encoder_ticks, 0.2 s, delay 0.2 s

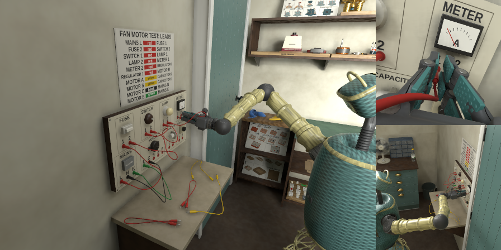R joints 134 47 52 121 -164 -82 -71, 828 -272 1110, 94 -33 9, -32 -95 -3, 11. Torso joints 421. Base. Camera 616 922 1500, 15 -93 -34, -99 -17 2
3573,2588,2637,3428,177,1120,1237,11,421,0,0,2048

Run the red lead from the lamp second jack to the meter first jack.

3579,2582,2625,3419,179,1129,1245,0,421,0,0,2048
